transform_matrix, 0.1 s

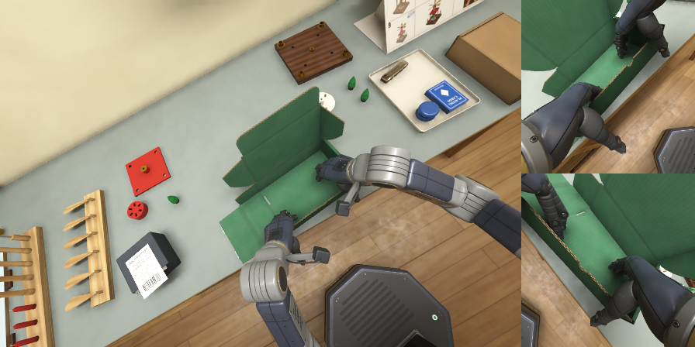R 504 -116 829, -21 -5 -98, 96 17 -22, 96, tips 15 -12 123, 21 106 124, 4 105 125, -13 107 122, -28 104 102. L 472 61 831, -26 -15 -95, -86 49 16, 96, tips 15 12 123, 21 -106 124, 4 -106 126, -13 -107 121, -28 -104 102. Base. Camera 413 84 1484, 38 -9 -92, -62 -77 -18
right matrix: -0.180 0.961 -0.211 0.504 0.984 0.172 -0.053 -0.116 -0.015 -0.217 -0.976 0.829; gripper: 0.096; thumb: 0.015 -0.012 0.123; index: 0.021 0.106 0.124; middle: 0.004 0.105 0.125; ring: -0.013 0.107 0.122; little: -0.028 0.104 0.102
left matrix: -0.440 -0.858 -0.264 0.472 -0.861 0.487 -0.148 0.061 0.256 0.162 -0.953 0.831; gripper: 0.096; thumb: 0.015 0.012 0.123; index: 0.021 -0.106 0.124; middle: 0.004 -0.106 0.126; ring: -0.013 -0.107 0.121; little: -0.028 -0.104 0.102
base: 0.000 0.000 0.000

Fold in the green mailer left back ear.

right matrix: -0.197 0.956 -0.218 0.498 0.980 0.190 -0.053 -0.117 -0.009 -0.224 -0.975 0.819; thumb: 0.015 -0.013 0.123; middle: 0.004 0.107 0.125; little: -0.028 0.104 0.103
left matrix: -0.425 -0.866 -0.262 0.460 -0.868 0.472 -0.153 0.060 0.256 0.162 -0.953 0.830; thumb: 0.015 0.011 0.123; index: 0.021 -0.105 0.124; middle: 0.004 -0.106 0.125; ring: -0.013 -0.106 0.122
